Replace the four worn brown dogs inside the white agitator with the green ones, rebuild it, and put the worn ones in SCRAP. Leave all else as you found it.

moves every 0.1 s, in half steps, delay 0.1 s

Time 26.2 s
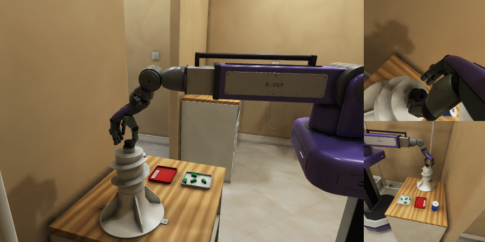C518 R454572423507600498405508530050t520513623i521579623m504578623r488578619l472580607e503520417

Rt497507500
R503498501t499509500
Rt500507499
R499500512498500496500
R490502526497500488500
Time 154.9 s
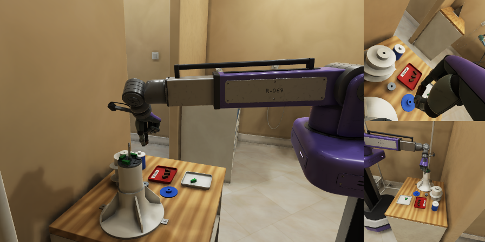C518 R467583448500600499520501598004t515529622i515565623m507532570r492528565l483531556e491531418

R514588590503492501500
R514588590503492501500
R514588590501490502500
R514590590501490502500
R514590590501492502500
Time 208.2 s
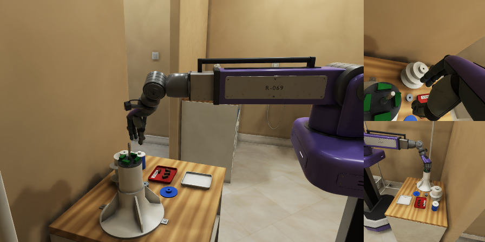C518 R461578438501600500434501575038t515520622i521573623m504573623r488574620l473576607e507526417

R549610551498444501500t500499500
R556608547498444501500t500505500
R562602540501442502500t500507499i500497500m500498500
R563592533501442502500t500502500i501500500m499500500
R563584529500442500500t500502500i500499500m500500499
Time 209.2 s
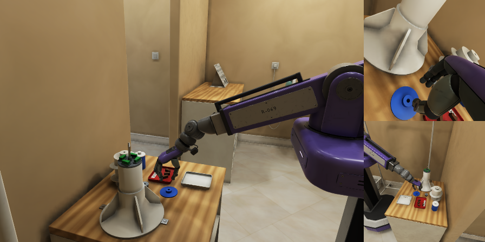C518 R487627455499600500401499484034t515523623i521572623m504572623r488573620l473574608e534566452

R504534500499496498500
hold
hold
hold
hold
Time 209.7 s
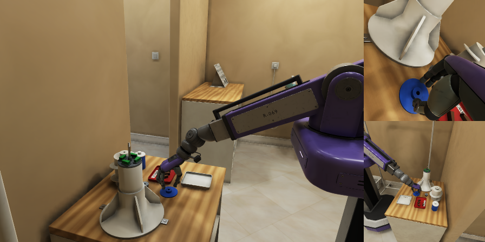C518 R489635456500600499402500479034t515523622i521572623m504572623r488573620l473574608e534572454

hold
R498500501
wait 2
R502498499
hold
R500500500
R500510500
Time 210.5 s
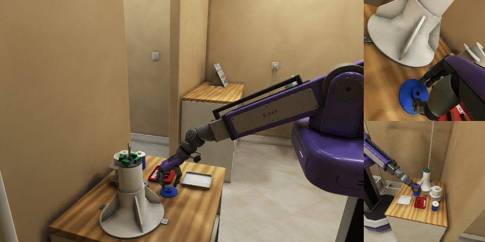C518 R489635456500600500402500479034t515523622i521572623m504572623r488573620l473574608e533572454

R502518499
R502522499
R502520499t500501500i500498500m500498500r500498500l500499500
R500512500t500504500i500495500m500495500r500494500l500496500
R500502500503500501500m500495500l500496500
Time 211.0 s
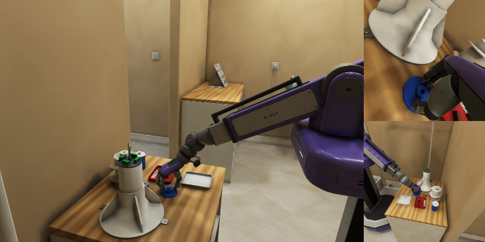C518 R488640455500600499402500479031t515524622i521570623m504570623r488570620l473573608e533577454

Rt500504500i500495500m500495500r500494500l500495500
Rt500503500i500495500m500495500r500494500l500495500
Rt500503501i500495500m500495500r500494500l500495500
Rt500504500i500495499m500499500r500494500l500495500
Rt500504500i500495499r500494500l500495500
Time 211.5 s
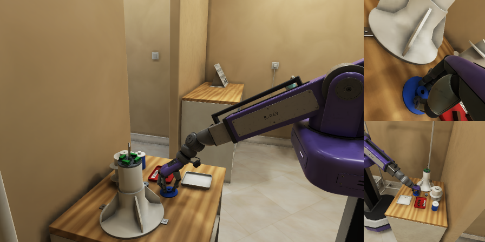C518 R488640455500600501402500479020t515528622i521563623m504565623r488561620l472565608e533576454

Rt500503499i500499500m500498499r500497500l500495500
Rt501510497i500496499m500495498
Rt502516494i499492498m500493498
Rt501515495
R501496502m501494498
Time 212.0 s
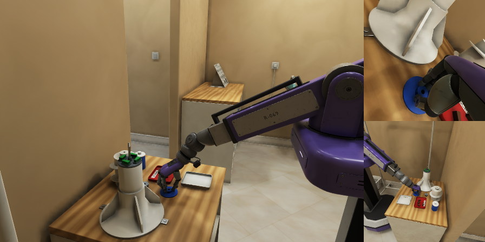C518 R488640455500600501402500479017t516531621i521562623m503564623r488558620l472560608e533576454

R500474500t500511497i500494499
R495444498
R481414491500504500500
R467394484498510501500
R455384478498512501500t501512496
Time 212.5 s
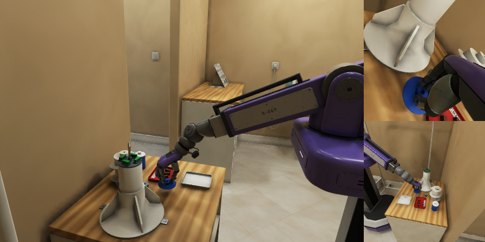C518 R486626454500600501402500481017t515530622i521561623m504564623r488558620l472560608e532568452

R452382475500514500500t501514495i499493498
R451380474500516500500t501516494i499492498m500493498
R454382470498514501500t501516494i499491498
R455380468498514501500
R459382466500516500500
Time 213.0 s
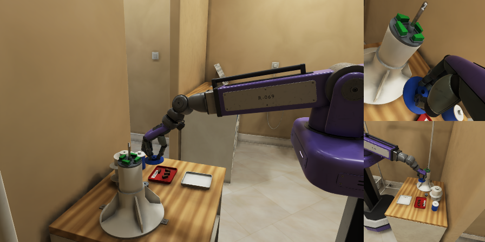C518 R472592446500600500400500495016t516531621i521561623m504564623r488558620l472560608e522537442

R458384460501518502500
R457390453501520502500
R456404441498524501500
R458424429498526501500
R466456423500528500500
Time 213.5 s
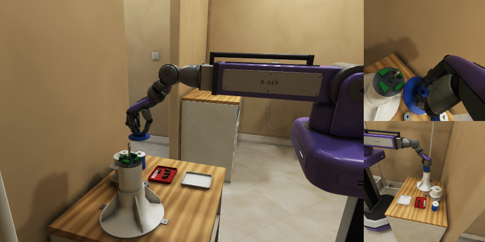C518 R462567434500600500401500512016t516531621i521561623m504564623r488558620l472560608e515519431

R478486431500528500500
R490510452499520503500
R498524475499510503500
R500518491
R502506499t499510497i500494499m501494498
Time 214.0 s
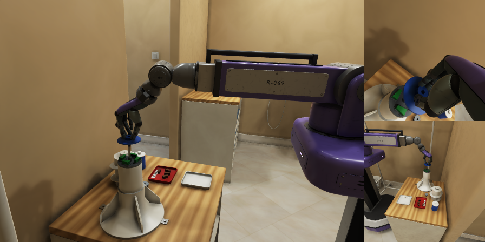C518 R457567421500600500404500530016t516531621i521561623m504564623r488558620l472560608e510517414

hold
hold
Ri499495499
hold
R503498503
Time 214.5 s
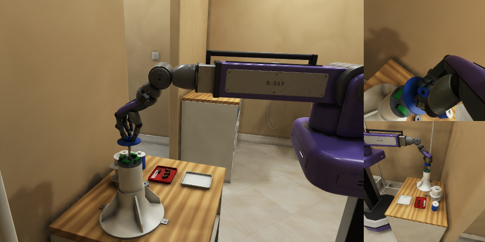C518 R457567421500600500404500529017t515530622i521561622m504564623r488558620l472560608e510518414

hold
hold
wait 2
R498500501
R498500501502500499500
R500502500
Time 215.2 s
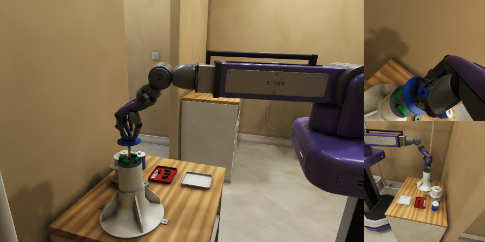C518 R457567421500600500404500529017t515530622i521561622m504564623r488558620l472560608e510518414

R501504502
R501508502t501511497
R503508501
R503510501
R503510501
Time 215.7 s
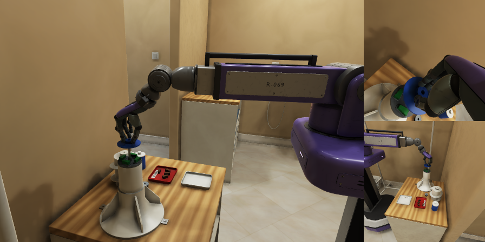C518 R457570421500600501404500529017t515530622i521561622m504564623r488558620l472560608e510520414

R501510502
R501510502
R503510501
R503510501
R503508501
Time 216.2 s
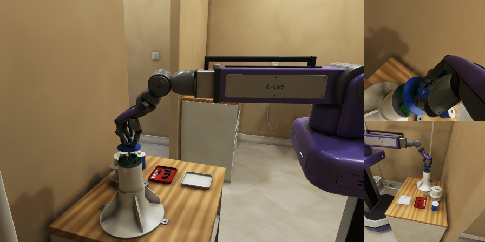C518 R457573421500600501404500529017t515530622i521561622m504564623r488558620l472560608e510522414

R501510502
R501510502
R503510501
R503510501
R503510501
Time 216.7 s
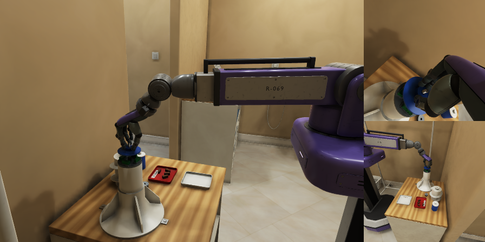C518 R457576421500600501404500529017t515530622i521561622m504564623r488558620l472560608e510525414

R501510502
R501508502
R503510501
R503510501
R503510501
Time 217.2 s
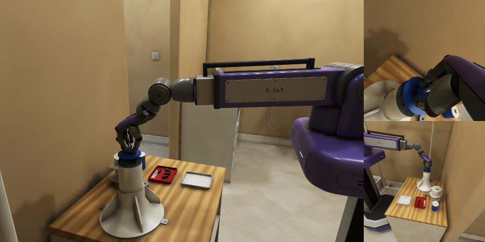C518 R457579421500600501404500529017t515530622i521561622m504564623r488558620l472560608e510527414

R501510502
R501508502
R503504501
R503502501
Rt501513496i500494499m500494497
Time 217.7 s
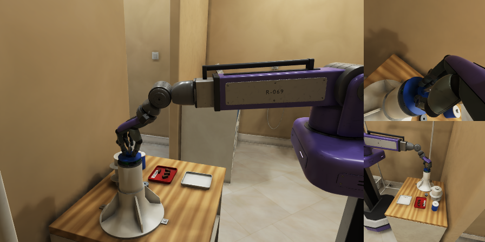C518 R457581421500600501404500529017t515530622i521561622m504564623r488558620l472560608e510529414

R501498502t502515495m500493497
Rt502516494i500493498
Rt501518494i500492498m500491497r500499500l500498500
Rt500517495i499491498r500498500
R503498501t500516495
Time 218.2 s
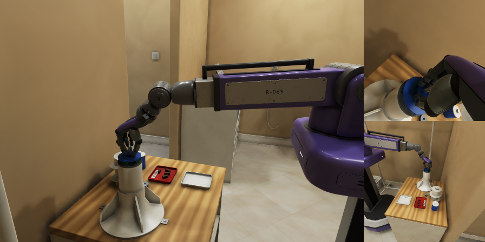C518 R457581421500600501404500529016t516531621i522561623m503564623r488557620l472559608e510529414

hold
Rt500511497i500494499m501494498
Rt500504499i500499500m500499500
Rt500500499i500501500m500501500r500501500l500501500
Ri500501500m500501500r500502500
